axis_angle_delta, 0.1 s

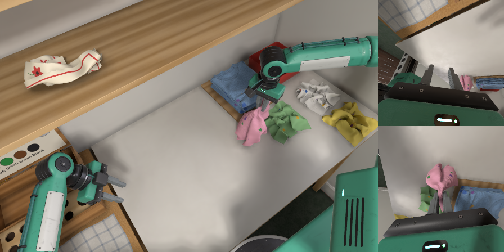R 534 -226 188, 0 1 -100, 94 34 0, 10. L 527 342 181, -32 -50 -81, 84 -54 0, 38. Base. Camera 134 279 938, 52 -26 -81, -53 -84 -7

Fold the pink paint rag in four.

right position: 0.1 -1.0 0.0; rotation: 0.01 0.05 -1.00 2.2; gripper: 0.6
left position: 0.0 0.0 0.0
base: 0.0 0.0 0.0
